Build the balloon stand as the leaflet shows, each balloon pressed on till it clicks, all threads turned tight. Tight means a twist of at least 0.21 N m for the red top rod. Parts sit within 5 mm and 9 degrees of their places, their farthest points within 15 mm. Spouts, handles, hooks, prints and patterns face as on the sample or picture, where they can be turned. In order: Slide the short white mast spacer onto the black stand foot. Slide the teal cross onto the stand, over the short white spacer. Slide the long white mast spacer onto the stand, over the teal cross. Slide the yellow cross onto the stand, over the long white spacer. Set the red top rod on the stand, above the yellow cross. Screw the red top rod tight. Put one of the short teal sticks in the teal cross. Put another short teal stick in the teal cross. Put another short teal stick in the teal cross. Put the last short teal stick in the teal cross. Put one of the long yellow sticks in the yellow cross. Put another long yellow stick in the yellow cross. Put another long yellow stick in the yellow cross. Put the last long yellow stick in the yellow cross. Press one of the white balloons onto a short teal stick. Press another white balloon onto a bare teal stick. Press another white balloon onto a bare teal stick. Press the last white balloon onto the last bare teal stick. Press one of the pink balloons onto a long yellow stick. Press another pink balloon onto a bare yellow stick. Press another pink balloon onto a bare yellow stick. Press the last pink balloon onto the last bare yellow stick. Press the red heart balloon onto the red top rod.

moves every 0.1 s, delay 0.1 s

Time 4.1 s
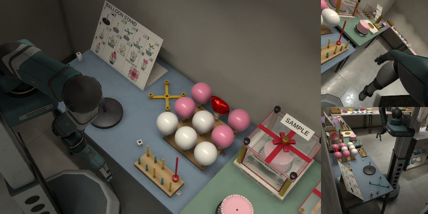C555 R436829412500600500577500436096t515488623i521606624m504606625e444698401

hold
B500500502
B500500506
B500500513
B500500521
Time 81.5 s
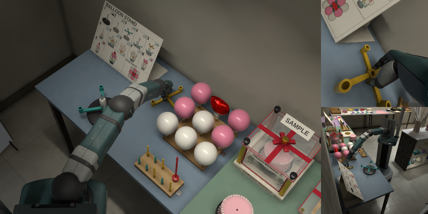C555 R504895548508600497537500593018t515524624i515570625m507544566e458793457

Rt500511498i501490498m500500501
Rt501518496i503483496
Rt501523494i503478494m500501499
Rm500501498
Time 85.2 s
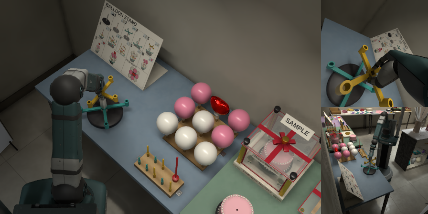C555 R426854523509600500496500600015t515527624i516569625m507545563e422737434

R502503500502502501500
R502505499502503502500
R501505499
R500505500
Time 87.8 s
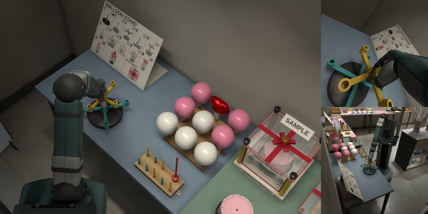C555 R427863523507600502499498600015t516527624i515568625m507545563e423741439

hold
hold
R499502501500498498500t504537484i506462482
R499502501500496497500t503530488i505468487
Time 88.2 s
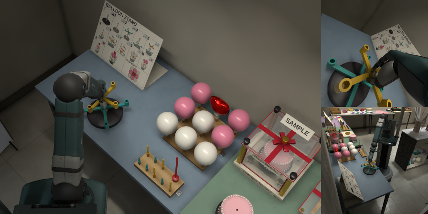C555 R427863523507600503499497600015t516527624i515568625m507545563e423741439

R499502500500496497500t503526491i504473490
R499502500500497497500t502523493i503476492
R499502500500498498500t502521494i503478493
Rt502519495i503480494
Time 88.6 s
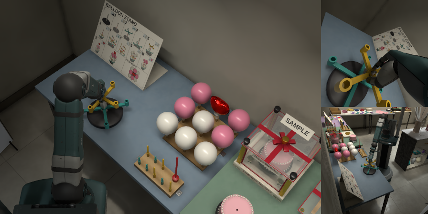C555 R426863523511599503494497600016t517526624i515568625m507545563e422741439

Rt501518495i503482494
Ri503482495
Rt501517496i503483496
R499501500500499499500i503484496
R499502500500498499500t501516496
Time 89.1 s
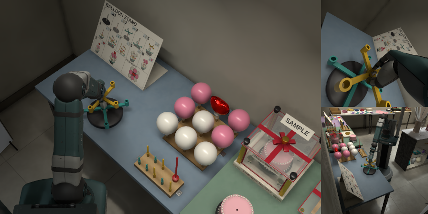C555 R426863523511599503493497600017t516525624i515568625m507545563e422741439

R499502500500498499500
R499502500500498499500
hold
hold
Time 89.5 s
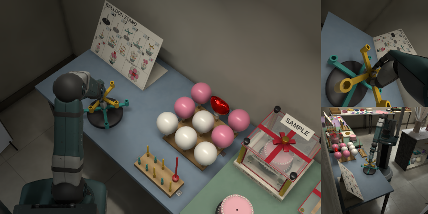C555 R426863523513599504491497600017t516525624i515568625m507545563e422741440

R499501500t501512497i502488497
R499500500t500504499i500496499
Rt500499500i500501500
R500498500t500497500i500503500
R500495500t500495500i500505500
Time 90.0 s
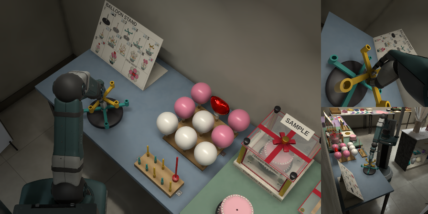C555 R426863523513599504491498600020t516523624i515571626m507545563e422741439

R500491500t500489500i501512500m500499505
R500486499i501509500m500498507
R500482499t499494500i500505500m500498507
R501483500500500500500t500499500m500500506
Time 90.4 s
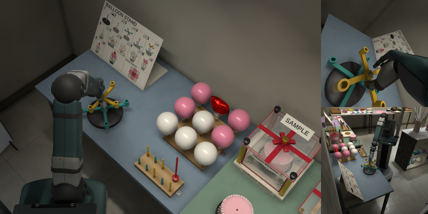C555 R426857523513599504491497600034t515513624i515581626m507543569e422738436

R501489500m500500505
R501494500t500501500
R500498500
hold
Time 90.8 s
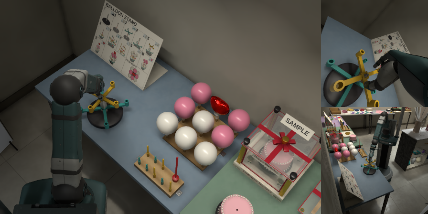C555 R426854523513599504491497600033t515513624i515581626m507543574e422737434

hold
R500495500
R500488500
R500476500
R500465500
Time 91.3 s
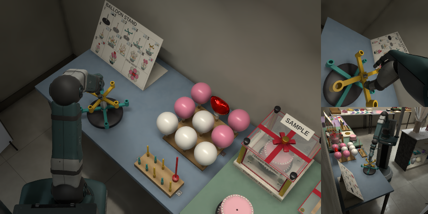C555 R426851523513599504491497600033t516513624i515581626m507543574e422734431

R500456500
R500451500
R500449500
R500449500
